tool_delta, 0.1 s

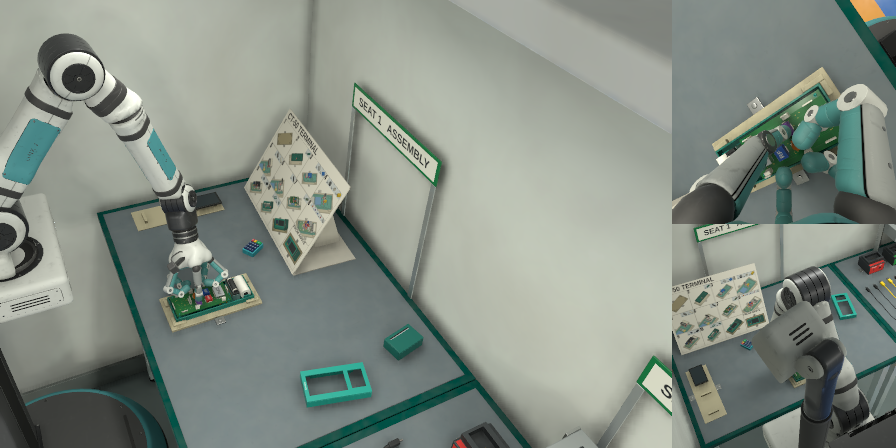R -261 1134 1052, 19 91 -37, -42 41 81, 21, tips 0 1 146, 26 -9 108, 16 22 108, -16 22 108, -26 -8 108. Base. Camera 1182, 5 64 77, 100 -7 0

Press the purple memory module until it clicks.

R500496492498500500501t500501499i500500501m500500500r500500500l500500501 B500500500
